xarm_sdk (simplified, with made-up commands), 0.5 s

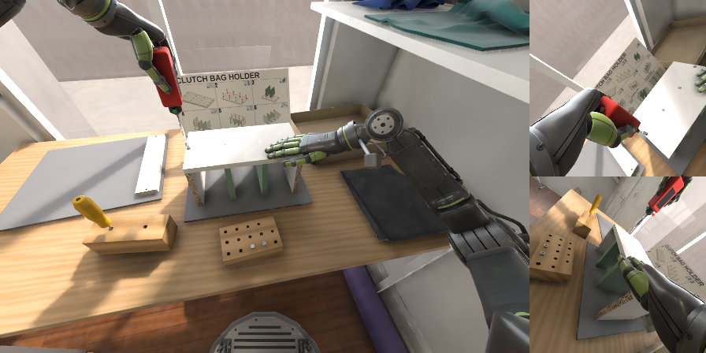R 479 -103 136, 7 22 -97, 23 95 23, 31, tips 55 104 74, 27 144 96, 4 155 100, -17 145 97, -40 123 85. L 530 214 355, 0 -4 -100, -97 22 -1, 29, tips 33 -26 123, 17 -73 126, 4 -67 124, -13 -61 121, -28 -64 109. Base. Head 0 47. Camera 96 -1 525, 68 0 -73, 0 -100 0
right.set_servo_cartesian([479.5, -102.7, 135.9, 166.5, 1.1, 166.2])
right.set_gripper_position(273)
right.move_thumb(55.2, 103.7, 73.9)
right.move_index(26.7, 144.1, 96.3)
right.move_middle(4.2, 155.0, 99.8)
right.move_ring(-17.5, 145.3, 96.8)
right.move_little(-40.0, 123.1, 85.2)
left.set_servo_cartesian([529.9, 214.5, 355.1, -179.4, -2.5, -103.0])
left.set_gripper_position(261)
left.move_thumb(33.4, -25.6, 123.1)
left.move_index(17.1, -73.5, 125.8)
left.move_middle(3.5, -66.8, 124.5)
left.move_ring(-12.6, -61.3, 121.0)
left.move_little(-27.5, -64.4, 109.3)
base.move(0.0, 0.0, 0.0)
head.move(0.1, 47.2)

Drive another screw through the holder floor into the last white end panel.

right.set_servo_cartesian([476.2, -106.3, 113.7, 173.2, -0.3, 166.8])
right.set_gripper_position(139)
right.move_thumb(55.3, 103.7, 73.9)
right.move_index(26.8, 134.9, 105.8)
right.move_middle(5.4, 124.9, 124.2)
right.move_ring(-17.4, 142.2, 99.8)
left.set_servo_cartesian([530.9, 215.7, 342.4, -180.3, -2.1, -103.7])
left.set_gripper_position(131)
left.move_thumb(15.4, -69.6, 102.1)
left.move_index(19.8, -41.6, 115.1)
left.move_middle(4.4, -54.3, 119.7)
left.move_ring(-11.9, -61.4, 121.3)
left.move_little(-27.5, -64.3, 109.3)
base.move(0.0, 0.1, 0.0)
head.move(-0.1, 47.1)
